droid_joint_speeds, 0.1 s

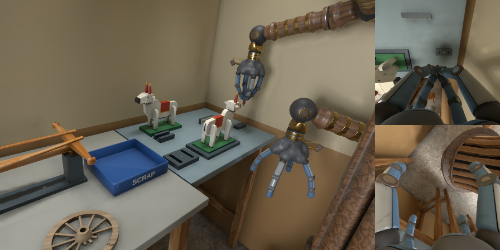R joints 49 22 -117 113 20 -102 -68, 339 57 787, 0 -1 -100, -79 62 0, 195, tips 0 -110 179, 109 0 179, 0 109 179, -109 0 179. L joints -52 87 108 95 -85 -72 138, 708 156 1001, 1 0 -100, 100 3 1, 3, tips 0 11 179, 11 0 179, 0 -12 179, -12 0 179. Torso joints 467. Base. Camera -377 456 1273, 92 -3 -39, 2 -99 11

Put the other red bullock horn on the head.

[0.01, 0.01, -0.03, -0.05, 0.00, 0.06, 0.00, 0.00, 0.000, 0.000, 0.000, 0.000, 0.000, 0.000, 0.000, 0.000, 0.000, 0.000, 0.000, 0.000, -0.12, 0.24, -0.03, 0.64, -0.06, -0.03, -0.48, 1.00, 0.000, 0.000, 0.000, 0.000, 0.000, 0.000, 0.000, 0.000, 0.000, 0.000, 0.000, 0.000, 0.023, 0.000, 0.000, 0.00]
